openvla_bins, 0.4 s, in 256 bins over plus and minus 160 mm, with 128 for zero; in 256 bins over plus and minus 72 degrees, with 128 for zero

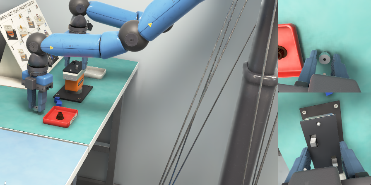R -242 -108 1605, -12 91 39, -98 -18 12, 58. L -353 46 1451, -11 91 39, -90 -26 35, 30. Base. Camera 1541, 12 -91 -39

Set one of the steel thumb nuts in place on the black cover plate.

128 128 128 128 128 128 197 128 128 128 128 128 128 1 128 128 128
